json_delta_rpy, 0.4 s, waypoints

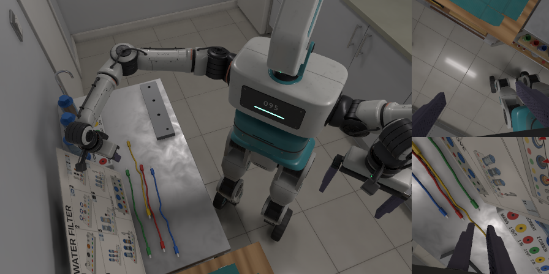R 442 -442 985, -31 -6 -95, 18 -98 0, 22. L 327 295 1228, 0 0 -100, 0 -100 0, 128. Base. Camera 800 156 1962, -50 -30 -81, -51 86 0

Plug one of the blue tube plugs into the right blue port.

{"right": {"position": {"x": 0.0, "y": 0.4, "z": 0.2}, "rotation": {"roll": 0.0, "pitch": 0.0, "yaw": 0.5}}, "left": {"position": {"x": -0.2, "y": 0.4, "z": -0.1}, "rotation": {"roll": -0.1, "pitch": -0.1, "yaw": 0.0}}, "base": {"forward": 0.0, "left": 0.0, "turn_left": -7.3}}
